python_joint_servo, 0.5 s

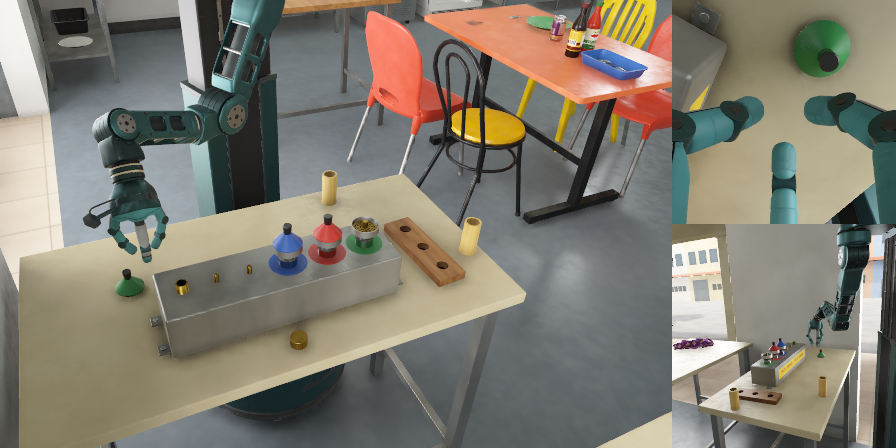R joints 80 24 85 35 -88 123, 219 -446 112, 1 0 -100, -95 31 0, 33, tips 0 -25 153, 21 12 152, -21 12 152. Torso joints 752. Base. Camera 1113 -775 831, -58 56 -59, 68 74 3
arm.servo_j([1.405, 0.420, 1.486, 0.611, -1.540, 2.153])
arm.gripper.move(0.033)
arm.move_thumb(0.000, -0.025, 0.153)
arm.move_index(0.021, 0.012, 0.152)
arm.move_middle(-0.021, 0.012, 0.152)
torso.move(0.752)
base.move(0.000, 0.000, 0.000)

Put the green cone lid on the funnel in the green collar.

arm.servo_j([1.489, 0.498, 1.275, 0.634, -1.463, 2.030])
arm.move_thumb(0.000, -0.024, 0.153)
arm.move_index(0.021, 0.012, 0.153)
arm.move_middle(-0.021, 0.012, 0.153)
